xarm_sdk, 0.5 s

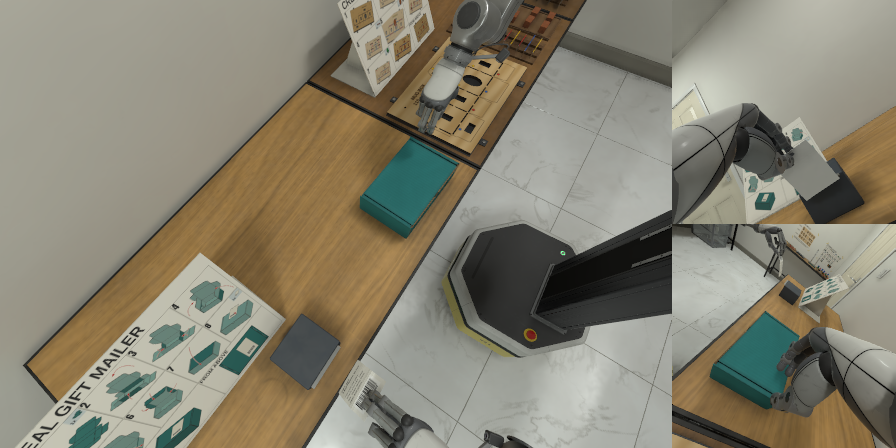R 568 44 894, -1 -1 -100, 9 100 -1, 34, tips 14 25 134, 25 76 135, 7 76 135, -11 44 71. L 371 687 905, 80 -1 -60, -60 1 -80, 0, tips 18 -45 133, 25 -58 135, 7 -57 134, -11 -46 60. Base. Camera 440 656 1548, 26 -32 -91, -83 -55 -4
right.set_servo_cartesian([567.7, 43.9, 893.9, -179.6, -0.3, 174.6])
right.set_gripper_position(283)
right.move_thumb(14.4, 25.4, 134.2)
right.move_index(25.3, 75.9, 135.2)
right.move_middle(6.9, 76.2, 135.5)
right.move_ring(-11.2, 43.6, 71.1)
left.set_servo_cartesian([370.8, 687.0, 905.0, -126.9, 0.0, -90.9])
left.set_gripper_position(0)
left.move_thumb(17.8, -45.4, 133.2)
left.move_index(25.3, -57.8, 134.6)
left.move_middle(6.9, -57.2, 134.0)
left.move_ring(-10.7, -46.1, 60.4)
base.move(0.0, 0.0, 0.0)

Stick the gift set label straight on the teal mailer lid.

right.set_servo_cartesian([576.8, 58.5, 895.6, -179.7, 0.1, 175.6])
right.set_gripper_position(281)
right.move_thumb(14.2, 25.3, 134.2)
right.move_index(25.5, 75.2, 135.1)
right.move_middle(6.9, 76.3, 135.5)
right.move_ring(-11.2, 43.6, 71.2)
left.set_servo_cartesian([396.5, 578.8, 918.7, -125.1, -0.3, -92.1])
left.set_gripper_position(2)
left.move_thumb(16.8, -58.5, 128.4)
left.move_index(24.3, -50.9, 131.7)
left.move_middle(6.0, -51.3, 132.1)
left.move_ring(-10.7, -45.7, 60.5)
